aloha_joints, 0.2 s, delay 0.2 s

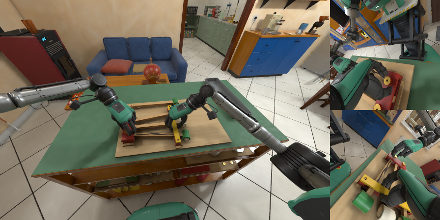R joints 42 42 -36 103 85 -80 -52, 454 -114 53, 0 5 -100, -1 100 5, 18, tips 15 31 124, 23 64 125, 6 64 126, -10 43 56, -22 42 51. L joints 96 40 -101 85 130 -79 -97, 452 109 72, -3 -4 -100, 67 74 -5, 36, tips 15 -21 124, 23 -72 125, 6 -73 126, -10 -40 66, -21 -39 60. Torso joints 232. Base. Head -8 37. Camera 146 -12 485, 70 -11 -71, -14 -99 2
[1.674, 0.705, -1.768, 1.483, 2.274, -1.371, -1.687, 0.38, 0.015, -0.021, 0.124, 0.023, -0.072, 0.125, 0.006, -0.073, 0.126, -0.010, -0.040, 0.066, -0.021, -0.039, 0.060, 0.735, 0.728, -0.632, 1.801, 1.484, -1.403, -0.902, 0.18, 0.015, 0.031, 0.124, 0.023, 0.064, 0.125, 0.006, 0.064, 0.126, -0.010, 0.043, 0.056, -0.022, 0.042, 0.051, 0.232, 0.000, 0.000, 0.000, -0.142, 0.645]

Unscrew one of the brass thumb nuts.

[1.665, 0.531, -1.767, 1.320, 2.214, -1.636, -2.001, 0.38, 0.015, -0.021, 0.124, 0.023, -0.072, 0.125, 0.006, -0.073, 0.126, -0.010, -0.040, 0.065, -0.021, -0.039, 0.060, 0.736, 0.728, -0.632, 1.802, 1.484, -1.403, -0.900, 0.03, 0.016, 0.041, 0.121, 0.023, 0.058, 0.124, 0.006, 0.059, 0.124, -0.010, 0.043, 0.056, -0.021, 0.042, 0.051, 0.231, 0.000, 0.000, 0.000, -0.143, 0.646]
